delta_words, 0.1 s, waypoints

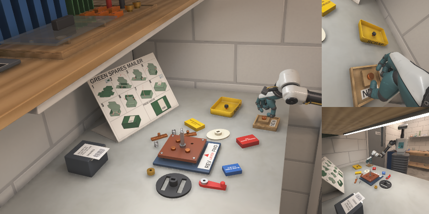R 404 714 1277, 0 100 0, -41 0 91, 17, tips 17 25 106, 17 69 108, 6 44 74, -10 40 66, -21 39 60. Base. Camera 1620, -4 45 89, 100 8 0

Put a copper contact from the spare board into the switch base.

R left 1 down 19 close 1t500501500i500500500m500500500r500500500l500500500 B500500500
